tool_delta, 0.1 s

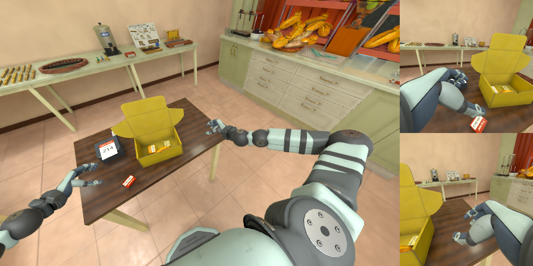R 37 499 471, -77 60 20, 17 -12 98, 24, tips 12 14 104, 13 64 105, 5 37 62, -9 34 56. L -407 498 229, 63 56 54, 60 9 -80, 69, tips 12 2 105, 18 -80 105, 3 -80 105, -11 -81 102. Base. Head -24 49. Camera 688, 0 75 66, 100 0 0

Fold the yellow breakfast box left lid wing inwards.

R500503505500500500500t500501500i500499500m500500500r500500500 L497495502500500499501t500500500m500500500r500500500 B501500500
